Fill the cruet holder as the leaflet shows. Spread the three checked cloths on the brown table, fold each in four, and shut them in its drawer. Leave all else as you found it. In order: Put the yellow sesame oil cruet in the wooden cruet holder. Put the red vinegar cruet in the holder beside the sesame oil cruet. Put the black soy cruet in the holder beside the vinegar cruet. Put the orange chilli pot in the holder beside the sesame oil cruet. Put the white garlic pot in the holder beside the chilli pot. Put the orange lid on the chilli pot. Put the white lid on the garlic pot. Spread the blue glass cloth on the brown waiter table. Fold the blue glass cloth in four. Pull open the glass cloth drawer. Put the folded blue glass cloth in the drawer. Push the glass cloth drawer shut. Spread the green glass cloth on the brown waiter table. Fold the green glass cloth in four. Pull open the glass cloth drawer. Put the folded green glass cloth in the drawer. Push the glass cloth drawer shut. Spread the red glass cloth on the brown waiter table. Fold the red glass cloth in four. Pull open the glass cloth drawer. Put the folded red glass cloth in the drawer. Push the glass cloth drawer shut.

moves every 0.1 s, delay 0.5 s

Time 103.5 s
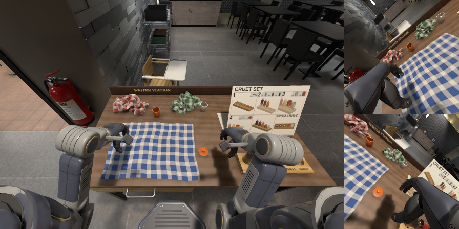C548 R554616316500600500501500600066t515506625i524586626m506587626r490540566l478539560e547631255 L444616322500600500499500400065t515494625i524414625m506413626r490460566l479461559e420627257 E500549

hold
hold
hold
hold
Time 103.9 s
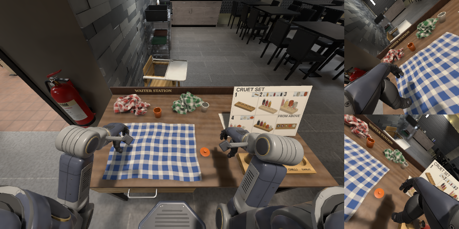C548 R553616317500600500501500600066t515506625i524586626m506587626r490540566l478539560e545631255 L443616322500600500499500400065t515494625i524414625m506413626r490460566l479461559e417627258 E500549

R500501506t500496500i500505500m500504500 L503501504t500503500i500496500m500496500
R498502515500501500500t500495500i500506500m500505500 L505503512500501500500t500505500i500494500m500495500
R496504525500503500500 L507505521500502500500
R495505533500503500500 L510507527500502500500
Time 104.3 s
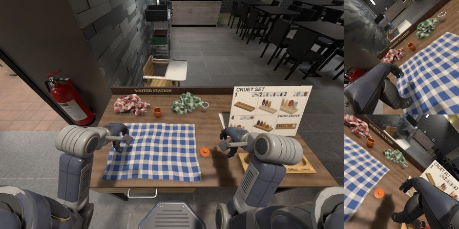C548 R553616317500600500501500600066t515506625i524586626m506587626r490540566l478539560e545631255 L443616323500600500499500400065t515494625i524414625m506413626r490460566l479461559e418627258 E500549

R495506540500503500500 L513508532500502500500
R495507544501504500500 L514508535501502500500
R494507546501505500500 L514508537501503500500
R495507546501505500500 L514509537501503500500e494488525
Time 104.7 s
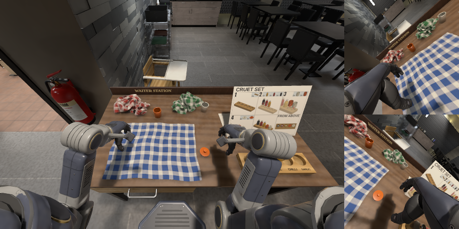C548 R552617322500600500502500600074t515502625i524591626m506591626r490540566l478539560e544631258 L445617327500600500498500400073t515497625i524409625m506409626r490460566l479461559e417626260 E500549

R496507546501504500500 L515509537501503500500e495487525
R498508545501504500500 L515509537501502499500
R500509545501504500500 L514508537501502499500
R502509546501504500500 L514509536501503500500
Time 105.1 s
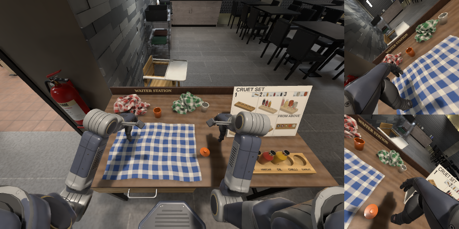C548 R550620340500600499508501600076t515501625i524592626m506592626r490540566l478539560e542629266 L450621341499600500494500400076t515499625i524408625m506408626r490460566l479461559e414623269 E500549

R504509546501503500500 L514509537501503500500
R505510545501503500500 L514509537501503500500
R507510545501503500500 L514508537501503500500
R508510545501503500500 L514509537e509483525
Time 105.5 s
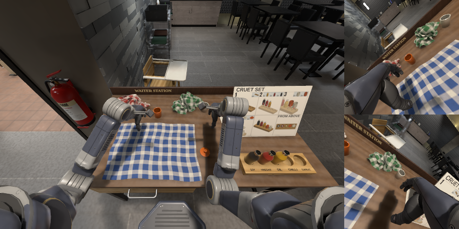C548 R549624360500600499514501599076t515501625i524592626m506592626r490540566l478539560e540625277 L457625358500600500490500400076t515499625i524408625m506408626r490460566l479461559e412617280 E500549

R508511545501503500500 L514509537501502499500
R508511544502503500500 L513508536501503499500
R507509539 L512507532501503500500
R506507532501502500500 L510506526
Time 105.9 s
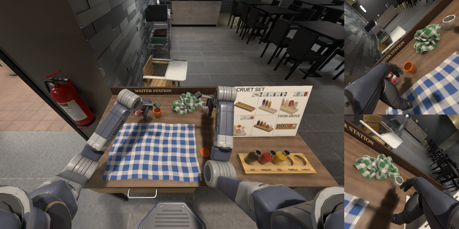C548 R550628381500600499519501598076t515501625i524592626m506592626r490540566l478539560e539619289 L463629375499600500486500401076t515499625i524408625m506408626r490460566l479461559e415611291 E500549

R504505522 L507504518501501500500
R503502513501501500500 L504502510
R502500505501501500500 L502501504
R501499501
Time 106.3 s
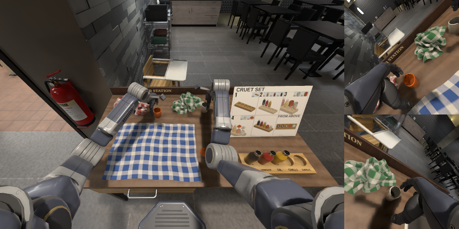C548 R554633401500600499523501597076t515501625i524592626m506592626r490540566l478539560e541609301 L469633391500600500482500402076t515499625i524408625m506408626r490460566l479461559e420604302 E500549

hold
hold
hold
R499505498 L500504497500501500500
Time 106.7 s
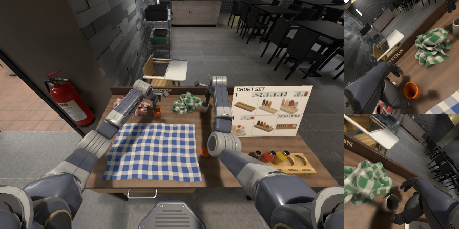C548 R555635410500600499524501597076t515501625i524592626m506592626r490540566l478539560e543600308 L472635398500600500480500402076t515499625i524408625m506408626r490460566l479461559e425599307 E500549

R499511497 L500510496
R498517496 L500517495
R498522496 L499522495
R499524497 L499525496499500500500
R500523498 L500523498
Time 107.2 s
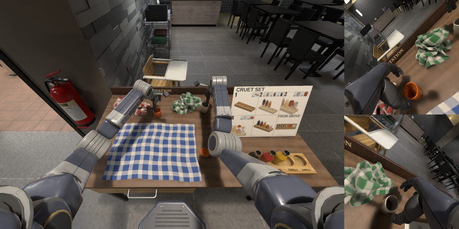C548 R555636410500600500525500597076t515501625i524592626m506592626r490540566l478539560e543600308 L472636399500600501480500402076t515499625i524408625m506408626r490460566l479461559e426599307 E500549

R500517499 L501517499e501502499
R500510499 L500510499
R500504499 L499504499
hold
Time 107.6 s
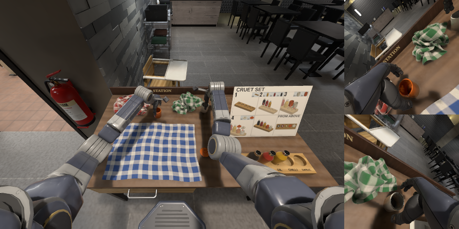C548 R554644409500600500525500597076t515501625i524592626m506592626r490540566l478539560e543602306 L472644397500600500480500402076t515499625i524408625m506408626r490460566l479461559e426603305 E500549

hold
hold
hold
hold
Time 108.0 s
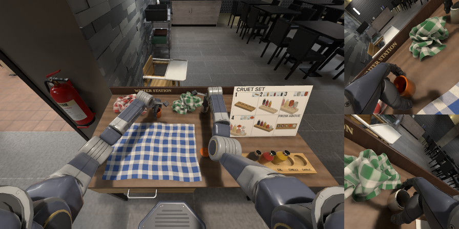C548 R554651409500600500525500597076t515501625i524592626m506592626r490540566l478539560e543604305 L472651397500600499480499402076t515499625i524408625m506408626r490460566l479461559e426604304 E500549

R500498498
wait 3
Rt500503500i500496500m500495500 Lt500496500i500505500m500505500
hold
Rt500503500i500496500m500495500 Lt500496500i500505500m500505500
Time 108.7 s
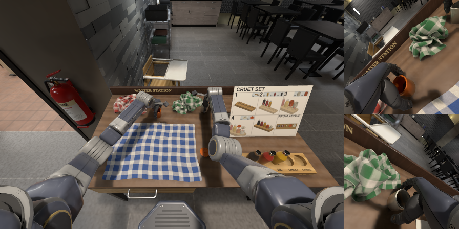C548 R555651409500600500525500597076t515501625i524592626m506592626r490540566l478539560e544604305 L472651397500600499480499402076t515499625i524408625m506408626r490460566l479461559e426604304 E500549

Rt500503500i500496500m500495500 Lt500496500i500505500m500505500
Rt500503500i500496500m500495500 Lt500496500i500505500m500505500
Rt500503500i500496500m500495500 Lt500496500i500505500m500505500
Rt500503500i500496500m500495500 Lt500496500i500505500m500505500
Rt500503500i500496500m500494500 Lt500496500i500505500m500506500
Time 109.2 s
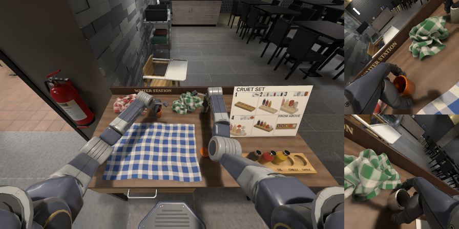C548 R555651409500600500525500597070t515504625i524589626m506588626r490540566l478539560e544604305 L472651397500600499480499402068t515495625i524412625m506412626r490460566l479461559e426604304 E500549

Rt500503500i500495500m500494500 Lt500496500i500505500m500506500
Rt500503500i500495500m500494500 Lt500496500i500505500m500506500
Rt500504500i500495500m500494500 Lt500496500i500505500m500503500
Rt500504500i500494500m500494500 Lt500501500i500505500m500500499
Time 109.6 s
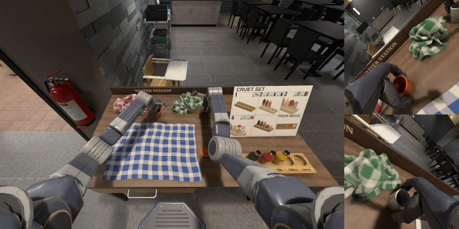C548 R555651409500600500525500597061t515507625i524584626m506581626r490540566l478539560e544604305 L472651397500600499480499402057t515491625i524418625m506419626r490460566l479461559e426604304 E500549

Rt500499500i500494500m500499500 Lt500495500i500502500m500504499
Ri500494500m500500499 Lt501486498i499505499m500508498r500500498l500500498
Rt500506499i499498499m500496498 Lt501477496i499508498m500511497r500500497
Rt501517498i499495498m500492497r500500497l501501498 Lt501477496i499509498m500511497r500500497l501500497
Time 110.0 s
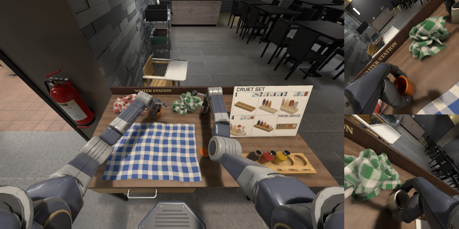C548 R555651409500600500525500597051t515510625i524578626m506575626r490540566l478539560e544604305 L472651397500600499480499402048t515488625i524424626m506424626r490460566l479461559e426604304 E500549

Rt502524497i499492498m500489497 Lt501476496i499512498m500513497r500500497
Rt501524497i499490498m500488497r500500497l501501497 Lt501477496r500500497l501499498
Ri499489498r500500497 Lr500500497l500500498
Rm500487496r500500497l500500498 Li498511498r500500497l500500498
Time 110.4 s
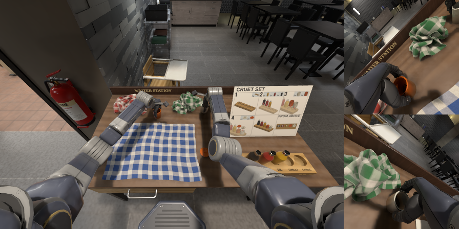C548 R555651409500600500525500597049t515509625i524573626m506573626r490540566l478539560e544604305 L472651397500600499480499402047t515487625i524426626m506426625r490460565l479461559e426604304 E500549

Rt501523496r500500497l500500498
Rr500500497l500500498 Lr500499498l500499498
hold
R500495499r500501497l500501498 L500496499
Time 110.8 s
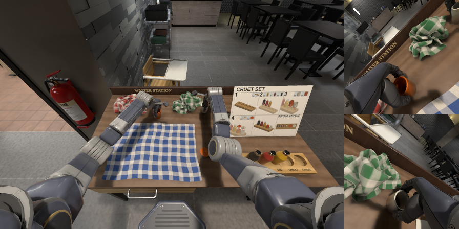C548 R555651409500600500525500597046t515512624i524573625m506572625r490540563l479540557e544604305 L472651397500600499480499402045t516486624i524427626m507426626r491460561l479460555e426604304 E500549

R500488499 L500489499r499499498l500499499
R499478499 L500479499
R499468498r500501499l500501498 L500470499
R500462494 L499465496r500498499l500499499
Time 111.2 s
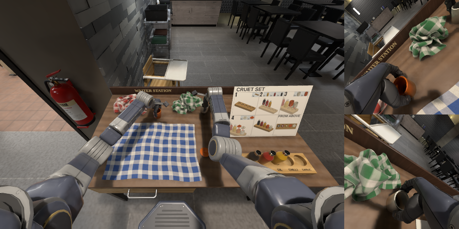C548 R555651409500600500525500597045t515512624i524573625m506571625r490540559l479540554e544604305 L472651397500600499480499402045t516486625i524427626m507426626r491460558l479460553e426604304 E500549

R500463487 L497464490
R499470476500499500500r499502499 L494469482
R497478465500497500500e492517484 L491477473500499500500e485504490
R497485458500496500500 L487483466500498500500e483509484
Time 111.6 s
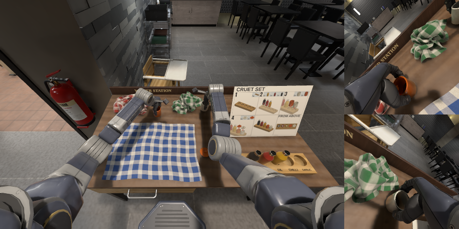C548 R554646409500600500525500597045t515512624i524573625m506571625r490541557l478541552e543603305 L472647397500600499480499402045t516486625i524427626m507426626r490459557l478459552e426603304 E500549

R497489453500496501500 L485487461e484514479
R498490451499496500500 L485490458499499500500e485516476
R498491451499496500500 L485491458499498500500e487515476
R498491452499496500500 L485491458
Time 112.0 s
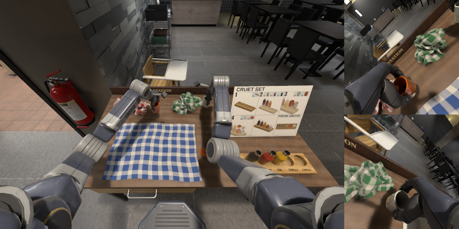C548 R554630402500600501524499597045t515512624i524573625m506571625r490543556l478542551e542605304 L470631391500600500480500402045t516486625i524427626m507426626r490457556l478458551e422601304 E500549

R497491452499496500500 L485491458499499500500
R497491452499496501500 L484490458499499500500
R498491451499497501500 L484490458500498500500
R498490451499496500500 L485490458e496511475
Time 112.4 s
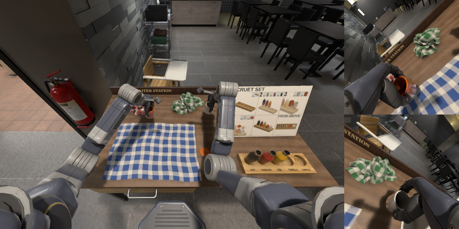C548 R553625382500600501518499598045t516512624i524573625m506571625r489543556l478542551e539615293 L464626375500600500482500402045t516486625i524427626m507426626r490457556l478458551e415608296 E500549

R498490452499496500500 L485490458499499501500e496509476
R497491452499496500500 L485491458499499501500e499510476
R497491452499496500500 L485491459499498500500e502510475
R498491455499497500500 L486491461e503509477
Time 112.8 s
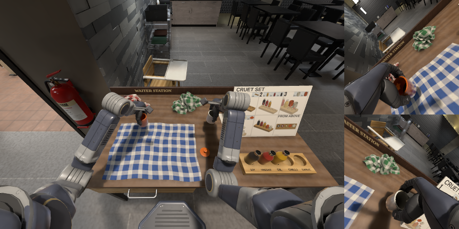C548 R551621361499600501512499599045t516512624i524573625m506571625r489543556l478542551e540623282 L457621357501600500485501401045t516486625i524427626m507426626r490457556l478458551e411615284 E500549

R499492461499497500500 L487492466499499500500
R499495470 L490494474
R500497480499499501500 L494496483
R500498489499499501500 L497498490
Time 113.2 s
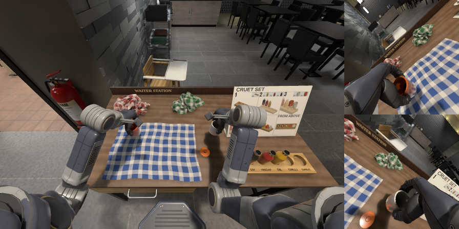C548 R550617340500600501506499600045t516512624i524573625m506571625r489543556l478542551e541627272 L450617339500600501487501401045t516486625i524427626m507426626r490457556l478458551e410620272 E500549

R500499495500499500500
hold
hold
hold
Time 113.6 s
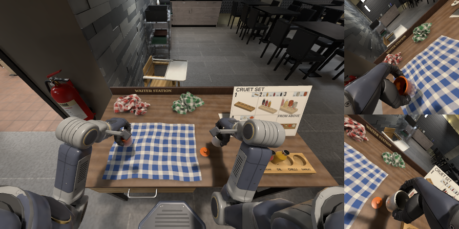C548 R549614326500600501502499600045t516512624i524573625m506571625r489543556l478542551e543629265 L444614326500600500489501401045t516486625i524427626m507426626r490457556l478458551e412624263 E500549

hold
hold
R501500500
hold
R501500499
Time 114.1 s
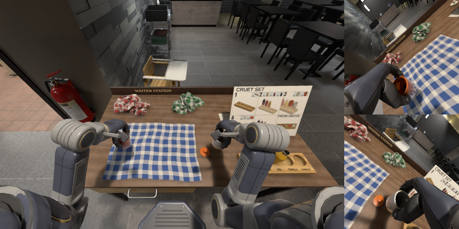C548 R549614324500600500501500600045t516512624i524573625m506571625r489543556l478542551e543630263 L444614325500600500489500401045t516486625i524427626m507426626r490457556l478458551e413624262 E500549

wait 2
B499499500
Lt500476496i499510498m499513496 B494494500
B484484501
B473474501
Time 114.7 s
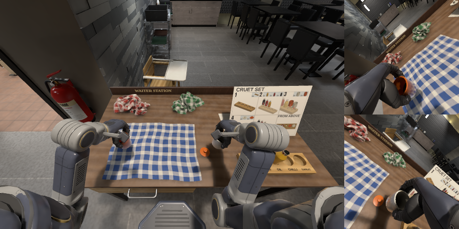C548 R549614324500600500501500600045t516512624i524573625m506571625r489543556l478542551e543630263 L444614325500600500489500401045t516486625i524427626m507426626r490457556l478458551e413624262 E500549

B465466501
B461461501
B461461502
B465465502
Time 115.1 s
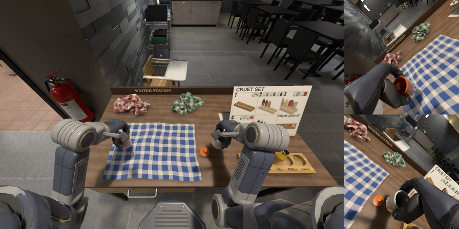C548 R549614323500600500501500600045t516512624i524573625m506571625r489543556l478542551e544630262 L444614325501600500489500401045t516486625i524427626m506426626r490457556l478458551e414624261 E500549

L497501502500499500500 B472473501
L497501502 B482483501
B493493501
B499495500
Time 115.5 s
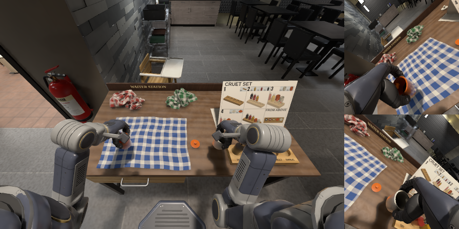C548 R549614323500600501502499600045t516512624i524573625m506571625r489543556l478542551e543630263 L444613324500600500488500401045t515486625i524427626m506426626r490457556l478458551e413624262 E500549

B501489500
L501500500 B500479500
B499469500
B498461500
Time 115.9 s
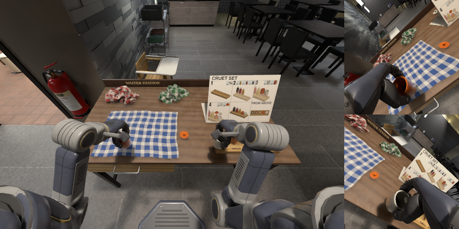C547 R548614324499600501501499600045t516512624i524573625m506571625r489543556l478542551e542630265 L443613325500600501489500401045t515486625i524427626m506426626r490457556l478458551e411624263 E500549

B497454500
B497448500
B497443500
B498439501
